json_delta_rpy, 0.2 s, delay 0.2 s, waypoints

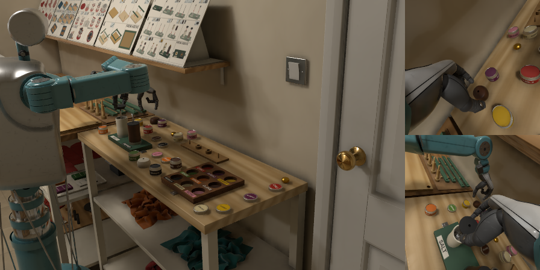R 463 108 166, -12 16 -98, 83 56 -1, 30, tips 15 15 124, 15 77 125, 6 44 64. L 664 240 85, -6 -14 -99, -90 43 0, 35, tips 14 -13 124, 15 -81 126, 6 -44 74. Base. Camera -211 -1596 656, 51 79 -34, 83 -55 -4

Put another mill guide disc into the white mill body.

{"right": {"position": {"x": 0.0, "y": 0.0, "z": -35.0}, "rotation": {"roll": 0.4, "pitch": -0.7, "yaw": -0.4}, "grip": 0.17, "thumb": {"thumb_x": 0.1, "thumb_y": 7.2, "thumb_z": -0.7}, "index": {"index_x": 0.6, "index_y": -6.9, "index_z": -0.7}, "middle": {"middle_x": 0.0, "middle_y": 0.0, "middle_z": -0.1}}, "left": {"position": {"x": -0.1, "y": 0.4, "z": 0.1}, "rotation": {"roll": -0.2, "pitch": -0.3, "yaw": 0.1}, "grip": 0.37, "thumb": {"thumb_x": 0.1, "thumb_y": -0.1, "thumb_z": 0.0}, "index": {"index_x": 0.0, "index_y": -0.2, "index_z": 0.0}, "middle": {"middle_x": 0.0, "middle_y": 0.2, "middle_z": -0.5}}}
